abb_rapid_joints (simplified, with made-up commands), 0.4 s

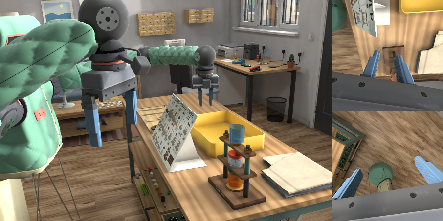R joints 147 81 -118 101 -76 116 -134, 587 -654 520, 0 0 -100, -43 -90 0, 110. L joints 98 32 -88 91 -83 96 -30, 840 86 332, 1 0 -100, 100 2 1, 33. Torso joints 648. Base. Camera 707 -1216 742, -3 95 -32, 100 2 -5
T_ROB_R: MoveAbsJ [146.8,81.2,-117.6,100.7,-76.3,116.3,-133.6], v10, fine, tool0;
T_ROB_R: g_MoveTo 110.0;
T_ROB_L: MoveAbsJ [98.4,32.1,-88.0,90.9,-83.5,95.6,-29.6], v10, fine, tool0;
T_ROB_L: g_MoveTo 32.6;
Set_torso [647.9];
Set_base [0.0,0.0,0.0];

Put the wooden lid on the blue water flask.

T_ROB_R: MoveAbsJ [146.8,81.2,-117.7,100.6,-76.4,116.2,-133.8], v10, fine, tool0;
T_ROB_L: MoveAbsJ [98.8,42.6,-88.4,99.9,-82.5,96.3,-33.0], v300, fine, tool0;
Set_base [0.0,0.1,0.0];
